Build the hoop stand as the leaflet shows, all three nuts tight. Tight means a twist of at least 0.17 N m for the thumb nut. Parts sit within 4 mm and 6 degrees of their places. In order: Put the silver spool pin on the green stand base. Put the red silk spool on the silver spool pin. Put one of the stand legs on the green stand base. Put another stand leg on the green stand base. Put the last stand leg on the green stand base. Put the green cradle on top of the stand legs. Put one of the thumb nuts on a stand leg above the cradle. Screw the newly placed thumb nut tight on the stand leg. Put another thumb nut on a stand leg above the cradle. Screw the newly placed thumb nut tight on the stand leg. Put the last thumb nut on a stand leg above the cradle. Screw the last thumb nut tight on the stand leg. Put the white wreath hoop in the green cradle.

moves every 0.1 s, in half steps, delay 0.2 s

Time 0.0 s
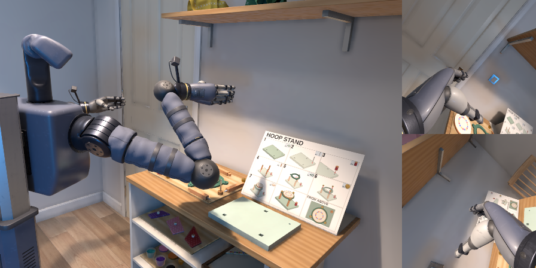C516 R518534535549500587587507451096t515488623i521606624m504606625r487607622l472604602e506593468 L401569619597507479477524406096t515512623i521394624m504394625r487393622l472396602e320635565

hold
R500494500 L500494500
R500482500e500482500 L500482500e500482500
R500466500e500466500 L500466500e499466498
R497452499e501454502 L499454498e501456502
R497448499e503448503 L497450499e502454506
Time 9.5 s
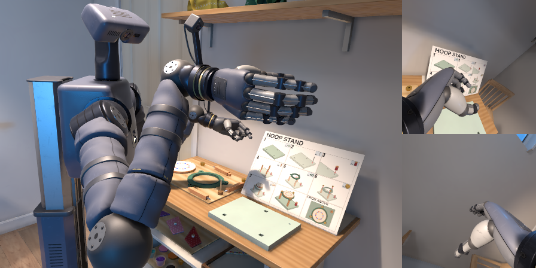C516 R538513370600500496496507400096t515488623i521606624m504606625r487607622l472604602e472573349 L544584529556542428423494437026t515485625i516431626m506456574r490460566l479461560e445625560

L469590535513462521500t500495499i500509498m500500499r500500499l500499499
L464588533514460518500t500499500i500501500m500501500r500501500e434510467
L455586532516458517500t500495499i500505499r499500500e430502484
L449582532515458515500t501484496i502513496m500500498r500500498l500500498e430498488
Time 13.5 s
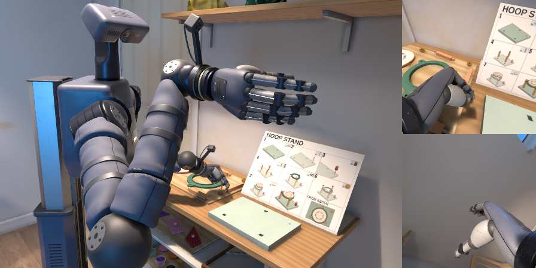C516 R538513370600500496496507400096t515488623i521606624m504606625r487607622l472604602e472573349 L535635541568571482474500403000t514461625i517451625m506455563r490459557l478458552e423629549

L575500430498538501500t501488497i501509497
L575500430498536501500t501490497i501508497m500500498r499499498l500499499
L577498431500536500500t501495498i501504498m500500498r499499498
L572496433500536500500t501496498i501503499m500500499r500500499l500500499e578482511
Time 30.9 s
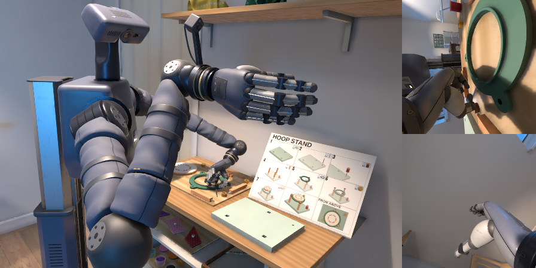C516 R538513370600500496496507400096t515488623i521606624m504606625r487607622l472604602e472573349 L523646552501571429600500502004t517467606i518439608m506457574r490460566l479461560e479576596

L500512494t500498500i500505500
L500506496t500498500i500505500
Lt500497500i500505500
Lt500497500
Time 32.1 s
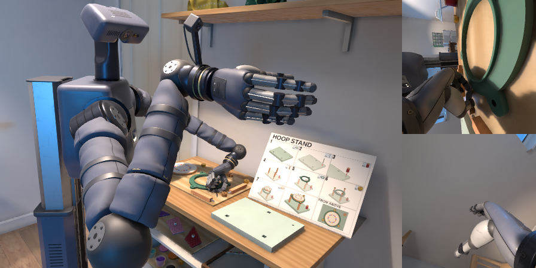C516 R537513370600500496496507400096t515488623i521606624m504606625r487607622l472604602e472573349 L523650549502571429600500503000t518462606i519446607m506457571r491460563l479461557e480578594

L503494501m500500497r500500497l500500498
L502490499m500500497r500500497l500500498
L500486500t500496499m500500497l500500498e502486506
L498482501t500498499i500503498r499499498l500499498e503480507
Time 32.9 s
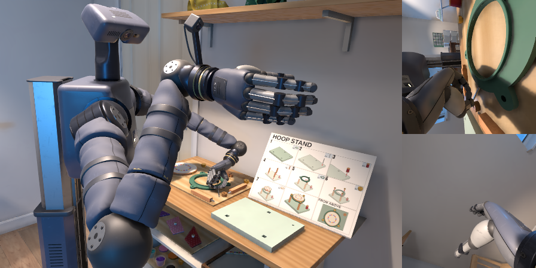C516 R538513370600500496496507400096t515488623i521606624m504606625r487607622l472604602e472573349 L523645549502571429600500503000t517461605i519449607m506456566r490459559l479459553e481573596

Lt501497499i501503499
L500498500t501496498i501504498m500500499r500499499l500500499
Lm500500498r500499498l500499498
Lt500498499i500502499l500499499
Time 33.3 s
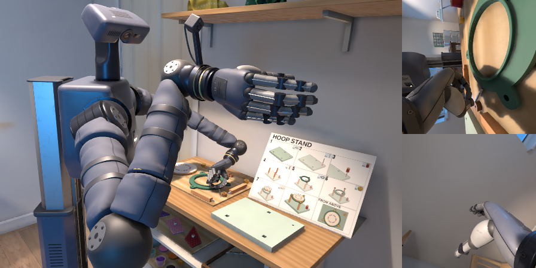C516 R538513370600500496496507400096t515488623i521606624m504606625r487607622l472604602e472573349 L523644550502571429600500503000t518460606i520449607m506456566r490458559l478459554e481572596

L495494504497502499500t500499500i500500499m499500500r499500500l501500500
L488484512496504495500t500503500i499496500m500500504r500501502l500500501
L483478516492510490500t500507501i498491500r500502506l501502505
L482480514485518485500t500508502i498490501m500502505r500501504l500501503
L485482511480524478500t500505501m500502505l500501502
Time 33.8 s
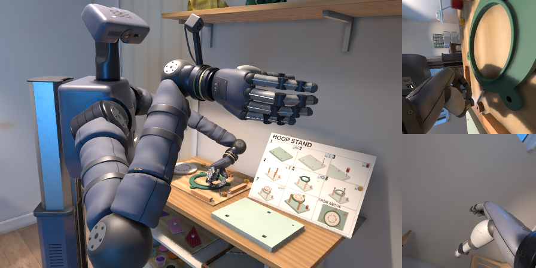C516 R538513370600500496496507400096t515488623i521606624m504606625r487607622l472604602e472573349 L522643551502570428600499501000t517461606i519448607m506456566r490458558l478459553e479571598

L486482508475532471500r500500502l500500502
L484482504467540464500t500501499i500499500m500500502
L483480501461546460500m500499501r500500502
L485478500455552456500m500499501r500500502l500500502
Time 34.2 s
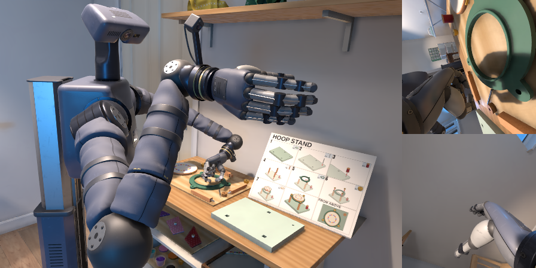C516 R538513370600500496496507400096t515488623i521606624m504606625r487607622l472604602e472573349 L519638553499558419597481485005t517468607i518438608m506458572r490459563l478460556e474570601

L484478498453556455500m500499501
L481478497452558453500m500499501
L481478497452558453500l501501501e493496505
L482480499451560456500
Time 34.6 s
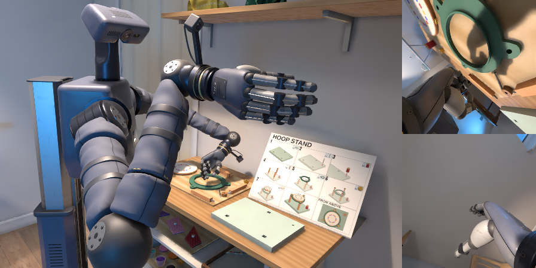C516 R538513370600500496496507400096t515488623i521606624m504606625r487607622l472604602e472573349 L514632552476529408569438462006t517469606i518438608m506457574r490459565l478460559e470570604

L482480499451560456500
L480482500451562456500
L482484503450562458500
L484486504451562460500
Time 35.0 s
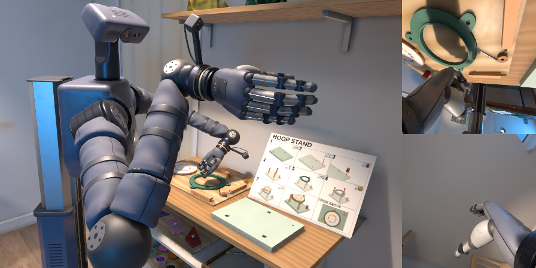C516 R538513370600500496496507400096t515488623i521606624m504606625r487607622l472604602e472573349 L509627552446512416531411467006t517469606i518438608m506456574r490459566l479461560e469570604

L486488504451562460500
L488492503449564461500
L493496505450564463500
L498498505450564463500e514502492
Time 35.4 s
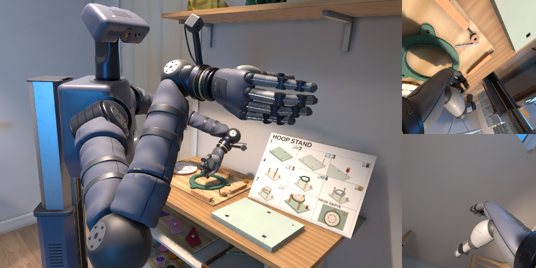C516 R538513370600500496496507400096t515488623i521606624m504606625r487607622l472604602e472573349 L504624554416508446492400499006t517469606i518438608m506456574r490459566l479461560e469571604

L500502506450564464500
L504504505450566464500
L509506505449566467500
L514508503449568467500
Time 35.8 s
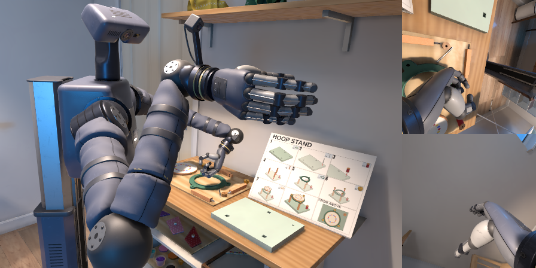C516 R538513370600500496496507400096t515488623i521606624m504606625r487607622l472604602e472573349 L503624557403524492476417550006t517469606i518438608m506456574r490459566l479461560e473573601

L520512500450568469500
L523514499451568471500
L527516497451568471500e526490485
L529518497449568472500e526488485
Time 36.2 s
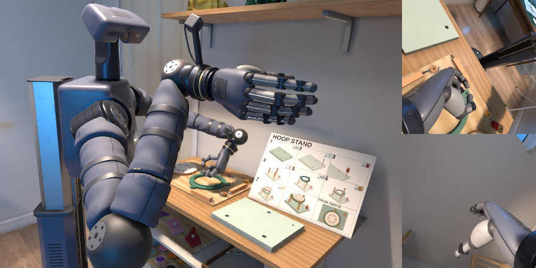C516 R538513370600500496496507400096t515488623i521606624m504606625r487607622l472604602e472573349 L507627559417550525494447585006t517469606i518438608m506456574r490459566l479461560e478576597

L531518496450570473500e521500483
L527520497450570473500e514506486
L523520503451570475500
L520520502451570475500e507496497
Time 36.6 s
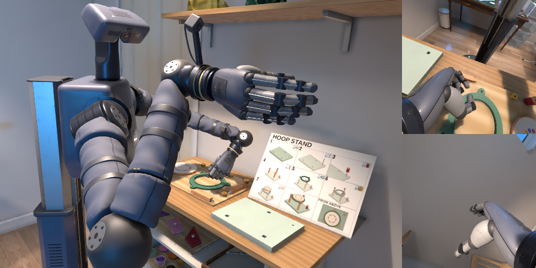C516 R538513370600500496496507400096t515488623i521606624m504606625r487607622l472604602e472573349 L515632559448577537535479591006t517469606i518438608m506456574r490459566l479461560e482575593

L522520500451572477500e508488499
L521520498452572479500e507494497
L521520493453570481500
L518518490458564483500
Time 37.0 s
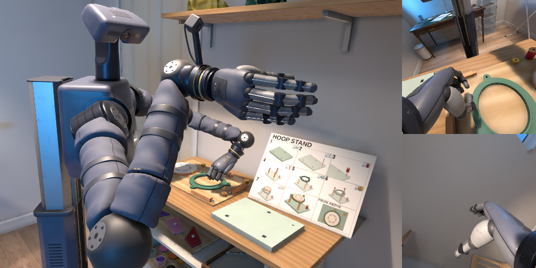C516 R538513370600500496496507400096t515488623i521606624m504606625r487607622l472604602e472573349 L520637559477594526572498570006t517469606i518438608m506456574r490459566l479461560e484575593

L515516489463556485500
L511516491469546489500
L508516492477536492500
L506518493482526494500
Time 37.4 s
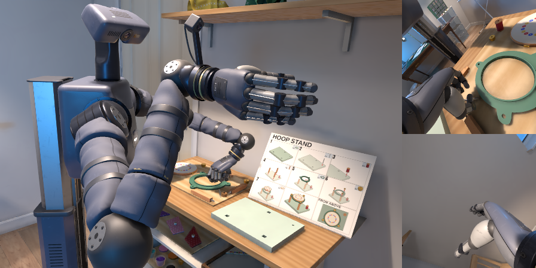C516 R538513370600500496496507400096t515488623i521606624m504606625r487607622l472604602e472573349 L525641556497600501596503528006t517469606i518438608m506456574r490459566l479461560e484576592

L503522497490516496500
L502518499495508498500
L500508500497504499500
hold
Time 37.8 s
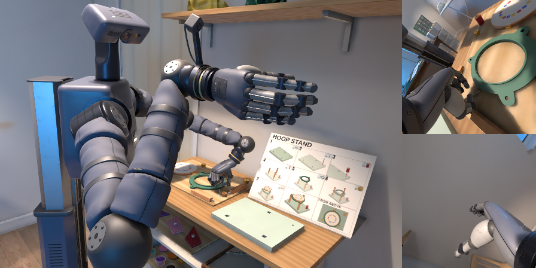C516 R538513370600500496496507400096t515488623i521606624m504606625r487607622l472604602e472573349 L527646554501599487600500506006t517469606i518438608m506456574r490459566l479461560e484578590

hold
L500506500
L500512500
L498514501
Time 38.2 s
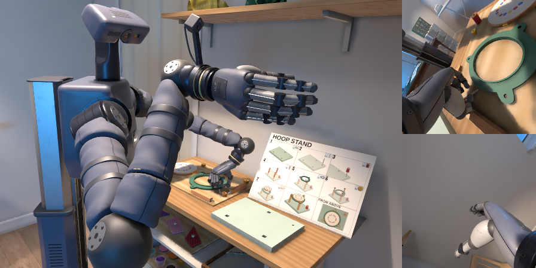C516 R538513370600500496496507400096t515488623i521606624m504606625r487607622l472604602e472573349 L527646554501599486600500505006t517469606i518438608m506456574r490459566l479461560e484578590

L498514501502502499500
L498512501
L500508500
hold
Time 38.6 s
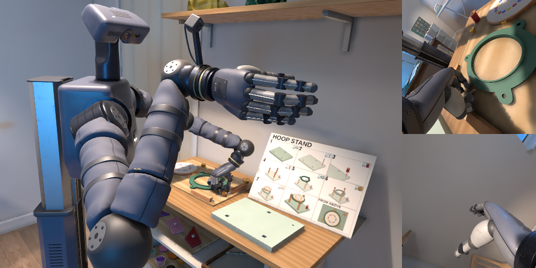C516 R538513370600500496496507400096t515488623i521606624m504606625r487607622l472604602e472573349 L526650554501599486600500504006t517469606i518438608m506456574r490459566l479461560e484580589

hold
hold
L500500500
L500502500
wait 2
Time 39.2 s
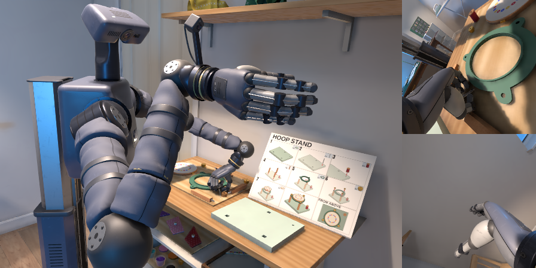C516 R538513370600500496496507400096t515488623i521606624m504606625r487607622l472604602e472573349 L527651554501599487600500504006t517469606i518438608m506456574r490459566l479461560e485580589

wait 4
L498502501
L498506501
hold
L501506502
hold
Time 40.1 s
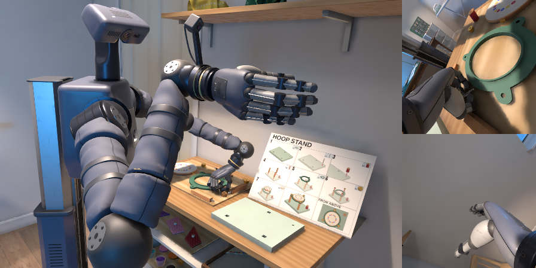C516 R538513370600500496496507400096t515488623i521606624m504606625r487607622l472604602e472573349 L526651554501599487600500504006t517469606i518438607m506456574r490459566l479461560e485580589

hold
L501504502t500495500i500504501
hold
hold
L503504501t500498500i500505500
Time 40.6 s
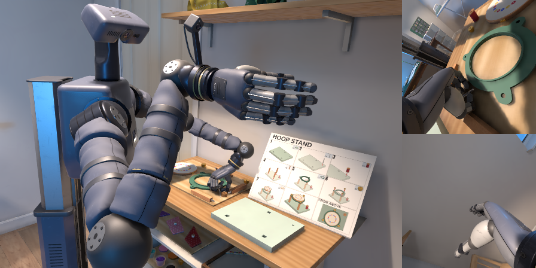C516 R538513370600500496496507400096t515488623i521606624m504606625r487607622l472604602e472573349 L526651554501599487600500504004t517466606i518439607m506456574r490459566l479461560e485580589

L503502501i501505500
Lt500504500i501505500
Li500505500
Li500505500
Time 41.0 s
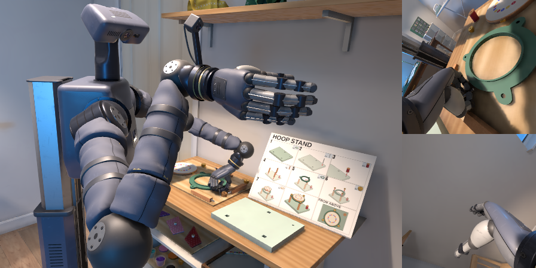C516 R538513370600500496496507400096t515488623i521606624m504606625r487607622l472604602e472573349 L526651554501599487600500504000t517463606i519443608m506456574r490459566l479461560e485580589

Lt501500500i500500499
Lt500496499i500502499m500500499r500500499l500499498
L501502502t500495498i500502498m500500497r500500497l501500497
Ll501500497
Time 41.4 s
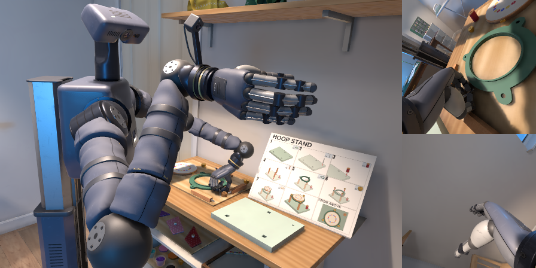C516 R538513370600500496496507400096t515488623i521606624m504606625r487607622l472604602e472573349 L526651554501599487600500504000t518467606i519446607m506456574r490459566l479461560e485580589

L500502500m500500497r500500497l501500497
Lm500500497r500500497
Li500502500m500500497l500500498
Lm500500497r500499497l500499498
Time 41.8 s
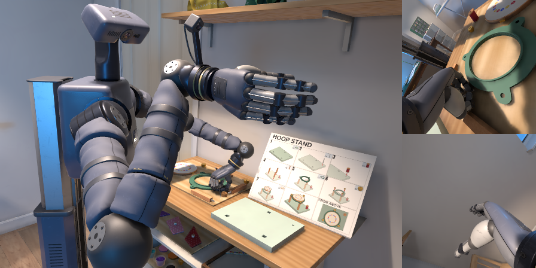C516 R538513370600500496496507400096t515488623i521606624m504606625r487607622l472604602e472573349 L526651554501599487600500504000t518464605i519447606m507456570r490460562l479461556e485580589

Lt500497499i500503499m500500497
Lm500500497l500499498
Lm500499498r500499498
hold
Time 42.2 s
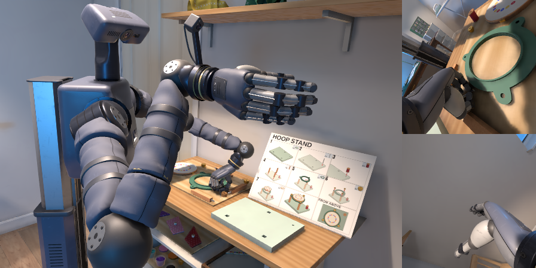C516 R538513370600500496496507400096t515488623i521606624m504606625r487607622l472604602e472573349 L526651554501599487600500504000t517464606i519447607m507456567r490459559l479460554e485580589

L500504500
hold
hold
hold
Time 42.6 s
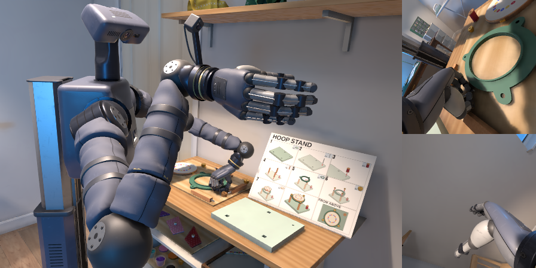C516 R538513370600500496496507400096t515488623i521606624m504606625r487607622l472604602e472573349 L526651554501599487600500504000t517464606i519447607m507455565r490458558l479459553e485580589

L500500500
L500494500
L500488500
L500484500
L500482500
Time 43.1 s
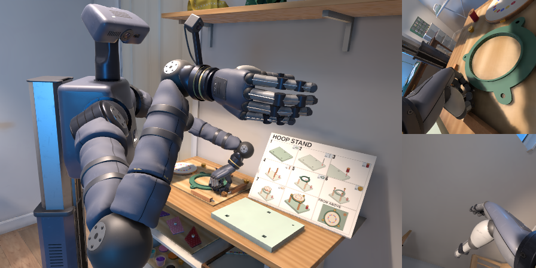C516 R538513370600500496496507400096t515488623i521606624m504606625r487607622l472604602e472573349 L526650554501599487600500504000t517464606i519447607m507455565r490458558l479459553e484580589

L500482500
L500484500
L500488500
L500494500
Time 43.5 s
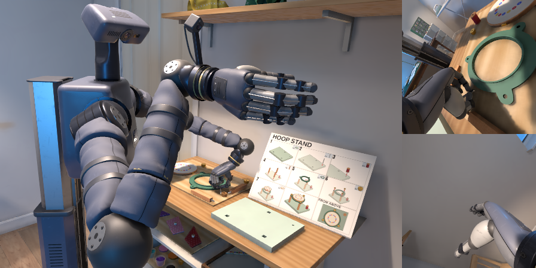C516 R538513370600500496496507400096t515488623i521606624m504606625r487607622l472604602e472573349 L526647554501599487600499504000t517464606i519447607m507455565r490458558l479459553e484579590

L500498500
hold
hold
L502494499500502500500
L503490497501504497500
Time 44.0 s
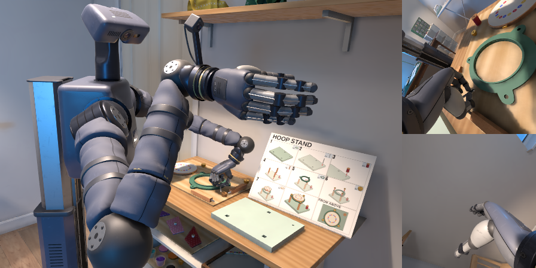C516 R538513370600500496496507400096t515488623i521606624m504606625r487607622l472604602e472573349 L526645554501599487600500504000t517464606i519447607m507455565r490458558l479459553e484578591

L508484488502510490500
L515482479505516485500
L525484468505526476500
L531486459507534469500
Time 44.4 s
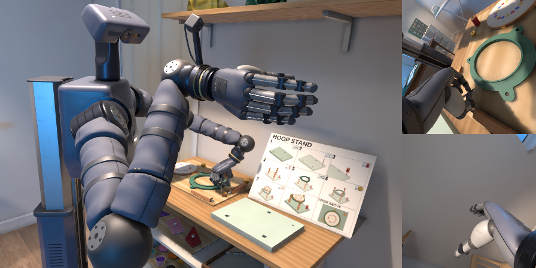C516 R538513370600500496496507400096t515488623i521606624m504606625r487607622l472604602e472573349 L528643552505599488600495499000t517464606i519447607m507455565r490458558l479459553e485577590

L533488456509536466500
L535490455511538463500
L537490454511538463500
L537490454509538464500
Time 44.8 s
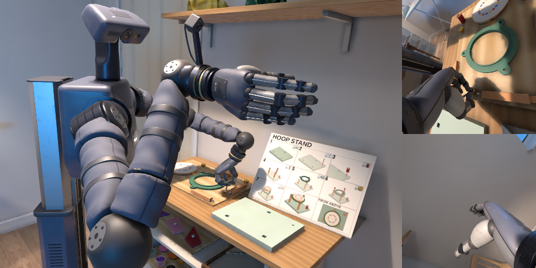C516 R538513370600500496496507400096t515488623i521606624m504606625r487607622l472604602e472573349 L535640545522597490594476477000t517464606i519447607m507455565r490458558l479459553e488575588

L537490454509538464500e516488487
L535492455511538463500
L536492457511538463500
L536492457509540464500
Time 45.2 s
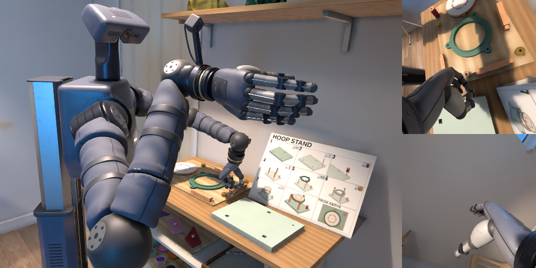C516 R538513370600500496496507400096t515488623i521606624m504606625r487607622l472604602e472573349 L544638535545588487573455449000t517464606i519447607m507455565r490458558l479459553e491574585

L539492458509540464500
L539492458511538463500
L539492458511538463500
L539492458509538464500
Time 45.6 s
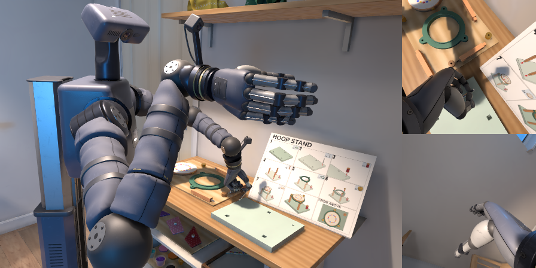C516 R538513370600500496496507400096t515488623i521606624m504606625r487607622l472604602e472573349 L554635523564572475535443426000t517464606i519447607m507455565r490458558l479459553e495573581

L539492458509538464500e509496490
L539492458511538463500e516482487
L541492459510538461500e522468484
L543492458509538464500e524468479
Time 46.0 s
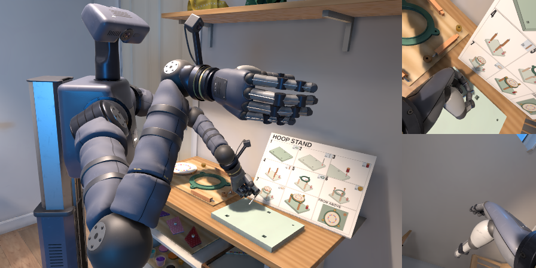C516 R538513370600500496496507400096t515488623i521606624m504606625r487607622l472604602e472573349 L562633514572558461501444417000t517464606i519447607m507455565r490458558l479459553e496573579

L542492461509538464500e520474481
L542492461509540464500
L544490460509540464500
L544492460511538463500
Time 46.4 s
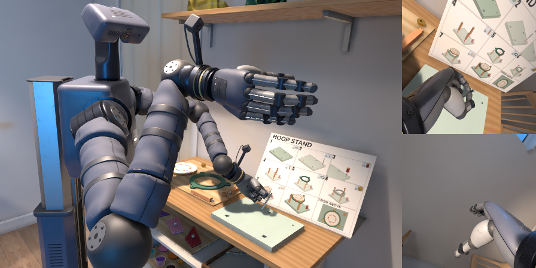C516 R538513370600500496496507400096t515488623i521606624m504606625r487607622l472604602e472573349 L571631504572541444462455419000t517464606i519447607m507455565r490458558l479459553e501567575

L544492460511538463500
L543492458509538464500
L541496463508534466500
L535502470507528471500
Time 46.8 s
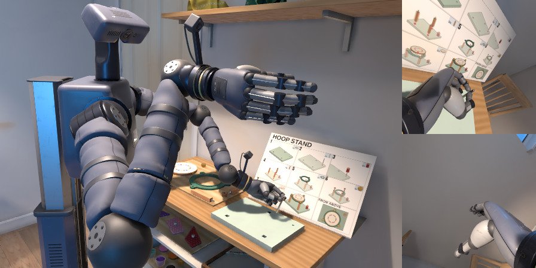C516 R538513370600500496496507400096t515488623i521606624m504606625r487607622l472604602e472573349 L581629494561527426429477433000t517464606i519447607m507455565r490458558l479459553e502570571

L526508478504520479500
L516516487501514487500e494534481
L507518497e494526490
L503512501e496514495
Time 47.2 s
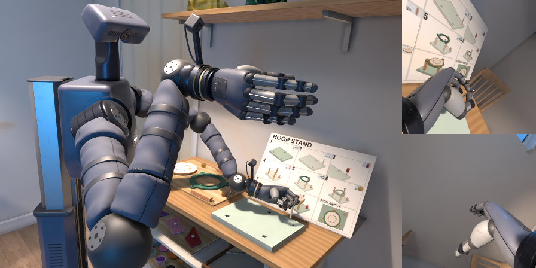C516 R538513370600500496496507400096t515488623i521606624m504606625r487607622l472604602e472573349 L588629486548520414413497451000t517464606i519447607m507455565r490458558l479459553e503577565

L501506502
L500502500
hold
L500500500502500499500
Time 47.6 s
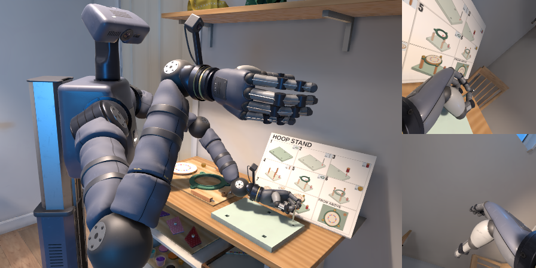C516 R538513370600500496496507400096t515488623i521606624m504606625r487607622l472604602e472573349 L588632485546519413412499453000t517464606i519447607m507455565r490458558l479459553e502580564

hold
hold
hold
L503502501498500501500
L504506500497500499500
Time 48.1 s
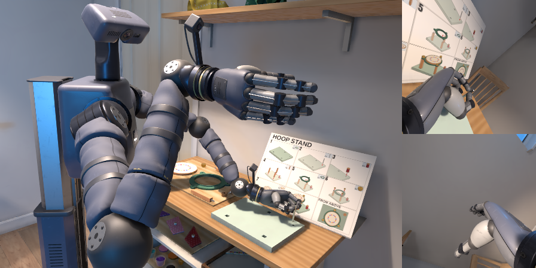C516 R538513370600500496496507400096t515488623i521606624m504606625r487607622l472604602e472573349 L589632485546519413412500453000t517464606i519447607m507455565r490458558l479459553e502580564

L504508498497500499500
L501510497t502497499i501504498m500500499l500499500
L500510500
L500510500
